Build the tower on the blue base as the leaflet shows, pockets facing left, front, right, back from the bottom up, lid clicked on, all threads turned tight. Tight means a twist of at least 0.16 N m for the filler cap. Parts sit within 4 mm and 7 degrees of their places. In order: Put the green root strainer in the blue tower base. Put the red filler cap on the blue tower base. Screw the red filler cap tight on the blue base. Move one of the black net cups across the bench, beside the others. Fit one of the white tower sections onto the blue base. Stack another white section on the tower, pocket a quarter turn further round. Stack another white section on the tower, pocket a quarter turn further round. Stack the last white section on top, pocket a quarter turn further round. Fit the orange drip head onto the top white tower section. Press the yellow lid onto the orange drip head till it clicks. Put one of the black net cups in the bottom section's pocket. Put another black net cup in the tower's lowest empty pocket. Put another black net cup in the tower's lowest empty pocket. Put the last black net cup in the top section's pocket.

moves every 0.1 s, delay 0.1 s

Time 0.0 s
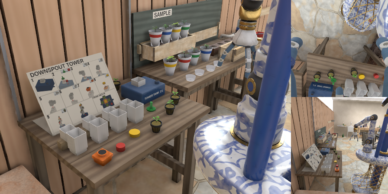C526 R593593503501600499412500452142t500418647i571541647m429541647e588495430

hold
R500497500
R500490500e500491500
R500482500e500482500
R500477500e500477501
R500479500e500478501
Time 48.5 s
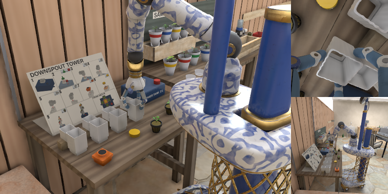C526 R488654544500600500427500568060t500464645i534518646m465518646e501523502

R501459530500480500500e515480506
R501461542500472500500e515484517
R501465550500468500500
R501469554501465500500
R501473555501464500500t500519494i468486487m533486487
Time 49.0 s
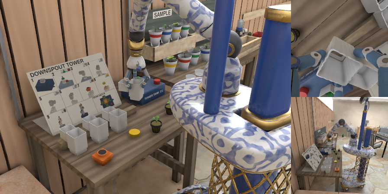C526 R489635563500600500405500530060t500464645i534518646m465518646e508514507

R501475556501463500500
R501477556501463500500e509506535
R501479556501464500500e508510535
R500483555501464500500e509513537
R501489553501465501500e509517539
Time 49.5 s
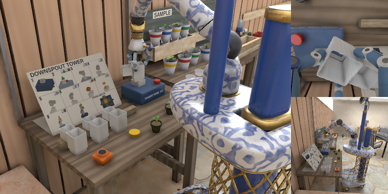C526 R491622592501600500406500465060t500464645i535518646m465518646e514515525

R501498548501469501500i467487487
R501507539501474501500
R500513524501484500500
R500515510501493500500
R499510501
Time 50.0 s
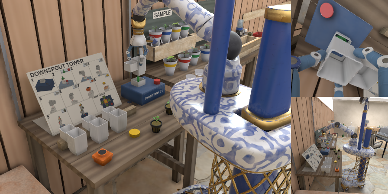C526 R492624612501600500430500428060t500465645i534518646m465518646e518526542

R499503500500500501500t500518494i467487486m533487486
hold
hold
R500503499
R500508499
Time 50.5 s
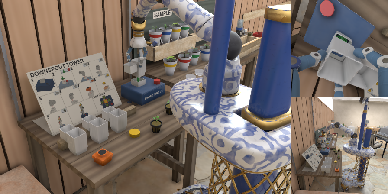C526 R492626612500600500431500428060t500465645i534518646m465518646e518527543

R500514499499500501500
R499517500
R500517500499501501500
R501515499
R501512500500500500500
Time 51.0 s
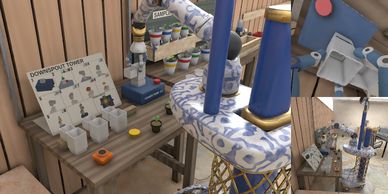C526 R492634611499600498430498428060t500465645i535518646m465519646e517531546

R501510501
hold
R501501500t500517495i467488487m534487486
Ri466487486
hold
Rt500512496i475489491m525489491
Rt500504499i491497498m509496498
R500500500t500499500i500500501m500500501
Rt500499500i501500500m499500500
R500500500t500498500i501501500m499501500
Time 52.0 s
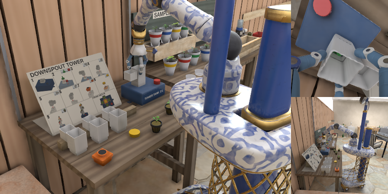C526 R492637611499600499431498428063t500464645i536520647m463520647e517532546

Rt500498500i501501500m499501500
Rt500493500i504503500m496503500
Rt500487501i510507500m490506500
R500499500t500482501i513508500m487508500
R500496500t500485501m491506500
R500493500
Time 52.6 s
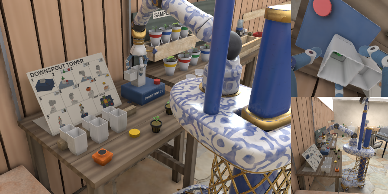C526 R492637611499600499431498428086t500451646i545526647m454526647e517532546

R500488500
R500484498500501500500
R498478486500507500500e497483484
R494475472499514499500
R489482454499523499500
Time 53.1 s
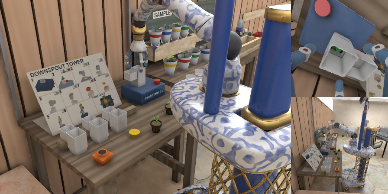C526 R491630610499600499428498431099t500442647i550529647m450529647e517528543

R487492443499529499500
R487500438500532499500
R486505437500532499500e488485453
R486509437499532499500e487491453
R486510437499532499500
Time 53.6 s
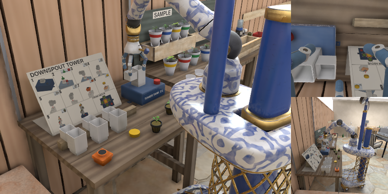C526 R484626582499600500403499474099t500442647i550529647m450529647e512515521

R487512438499531499500
R487513439499531499500
R487514442499530499500
R488516444499529500500e492506458
R488518446500528500500e493509460
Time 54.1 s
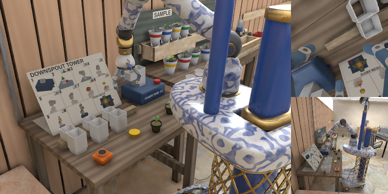C526 R476632550500600500404500529099t500442647i550529647m450529647e507514499

R489521449500526500500e493512464
R490525456500522500500e492516470
R493528464499518500500
R495525478499512500500
R498518490499506500500
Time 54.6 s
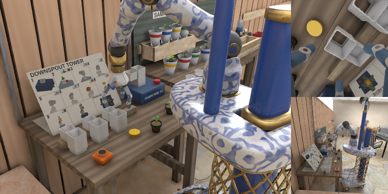C526 R470644526500600500426500567099t500442647i550529647m450529647e502521481

R500510497
hold
hold
hold
hold
R499508501500499500500t500504500i497499500m502499500
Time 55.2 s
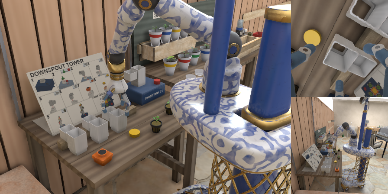C526 R469650523500600500429500571099t500442647i550529647m450529647e500524481

R499516501500498500500t500510500i493496500m507496500
R499520501t500512500i489494500m510494500
R500518500501499500500i489494500m510494500
R500512500t500506500i490494500m510494500
R500506500t500509500i490494500m511494500
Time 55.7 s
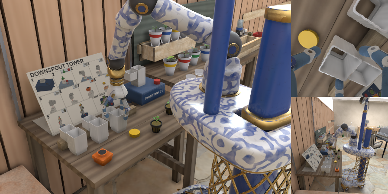C526 R469657523500600500428500569078t500453647i541524647m459524647e497529483

R500502500t500512500i490494500m511494500
Rt500512500i500501500m500501500
Rt500503499i492497498m508497498
Rt500510496i479489493m521489493
Rt500517493i468482487m532481486
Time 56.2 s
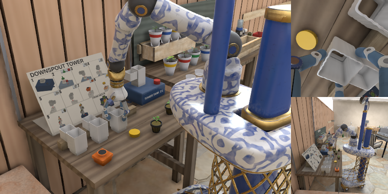C526 R469658523500600501428500569064t500464647i536521647m464521647e496530483

Rt500520492i467483486m533482485
Ri468485487m532485486
R500498500
R500492500
R500484501500501500500t500519494e506491495
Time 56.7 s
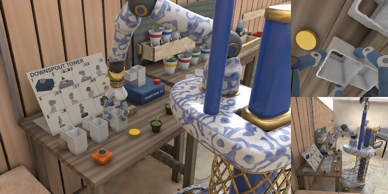C526 R469658523500600500428500569060t500465645i535518646m465518646e496530483

R502470506500506500500e510484493
R504459514500513500500e514478494
R506453525499525500500e514479498
R507455535499535500500e510485502
R508460541500541500500e505491506
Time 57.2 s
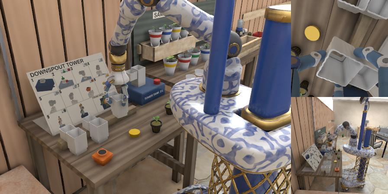C526 R471640531500600500448500585060t500464645i535518646m465518646e502521481

R509464543500543500500i467486487m533486487e501496508
R509469543500543500500
R509472542500542499500
R509474542500542499500
R509476543500543500500e493508517
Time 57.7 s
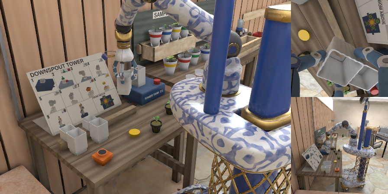C526 R476622552500600500522500598060t500465645i535518646m465518646e503519486

R509479543500543500500e492511518
R509480542500542500500e492512521
R510482542500542500500e492512524
R510484542500543500500i467487487m533487487e493513527
R509486542500543500500e494514529
